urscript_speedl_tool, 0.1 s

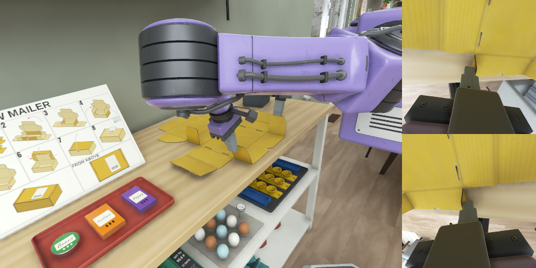R 266 358 850, -21 95 -22, 65 30 70, 0. L 64 358 634, 21 95 23, 65 -31 70, 0. Base. Camera 423, -4 43 90, 100 10 0

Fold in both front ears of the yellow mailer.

speedl(in_tool([-0.001, -0.102, 0.051, 0.03, 0.00, 0.00]), a=5) # right
rq_move(255) # right
speedl(in_tool([0.001, 0.101, 0.052, 0.00, 0.00, 0.00]), a=5) # left
rq_move(255) # left
set_base([0.000, 0.000, 0.00])
